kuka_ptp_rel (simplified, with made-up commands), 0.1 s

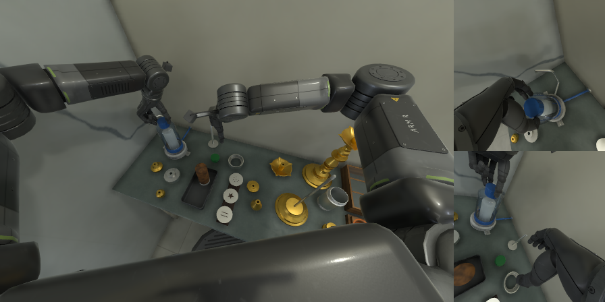R joints 91 29 -95 115 -128 77 -100, 452 -33 231, 0 0 -100, 98 19 0, 76, tips 15 1 124, 21 92 126, 4 92 126, -13 93 121, -28 93 108. L joints 101 25 -113 78 82 -87 121, 557 187 211, -7 -20 -98, -37 -91 21, 50, tips 15 -14 124, 24 -79 126, 7 -79 125, -9 -40 65, -21 -39 59. Torso joints 388. Base. Head -8 55. Camera 65 -11 649, 57 -9 -82, -15 -99 0

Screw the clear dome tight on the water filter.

R: PTP_REL {A1 -0.12, A2 -0.01, A3 -0.08, A4 -0.01, A5 -0.16, A6 -0.06, A7 0.06}
R: GRIP(76.5)
L: PTP_REL {A1 -0.59, A2 -2.18, A3 -0.43, A4 -4.58, A5 4.42, A6 -2.79, A7 8.98}
L: GRIP(49.1)
SET_torso({t1 1.1})
